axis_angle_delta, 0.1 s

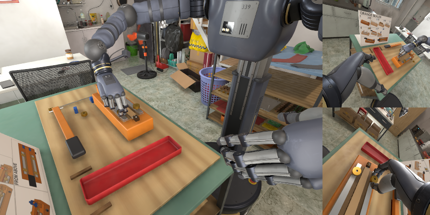R 564 -133 100, 0 0 -100, 11 99 0, 19, tips 15 29 125, 24 63 126, 6 63 125, -10 43 56, -22 42 51. L 517 297 255, -36 -74 -57, -93 31 18, 96, tips 15 12 123, 21 -106 124, 4 -106 125, -13 -107 122, -28 -104 102. Base. Camera 766 371 441, -52 -67 -54, -78 63 -3

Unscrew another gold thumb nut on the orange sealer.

right position: 0.0 0.0 -0.1; rotation: 0.00 0.00 1.00 26.0; gripper: 0.4; thumb: 0.0 1.4 -0.4; index: -0.1 -0.7 -0.2; middle: -0.1 -0.3 -0.2; ring: 0.0 0.0 0.0; little: 0.0 0.0 0.0
left position: 0.0 0.0 0.0
base: 0.0 0.0 0.0
